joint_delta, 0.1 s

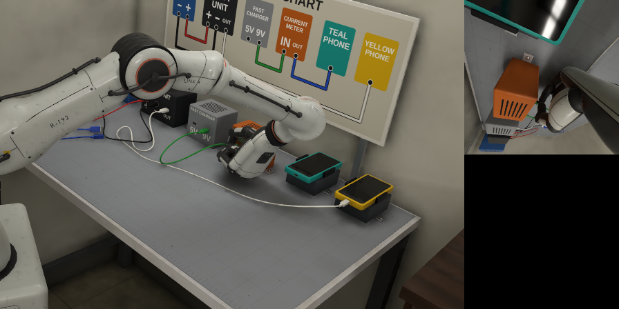R joints -3 54 60 9 105 45, 697 263 58, -21 97 -15, -21 -20 -96, 0, tips 23 56 155, 27 76 157, 10 64 89, -14 61 80, -32 59 72. Torso joints 400. Base. Camera 60 -885 674, 45 78 -44, 89 -43 14

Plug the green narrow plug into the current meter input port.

R496498497493488511500t502508496i501492495m500500501r499500500l501500501 B500500500
